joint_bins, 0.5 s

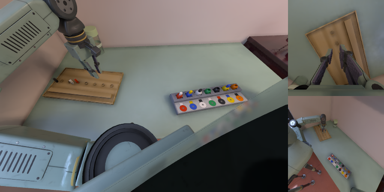R joints -63 107 66 112 64 104 90, 627 16 106, 0 -1 -100, -55 83 0, 21. Torso joints 603. Base. Head -27 57. Camera 218 -32 428, 48 -24 -84, -45 -89 0

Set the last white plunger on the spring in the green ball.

115 128 152 78 148 125 224 45 129 128 128 128 128 128
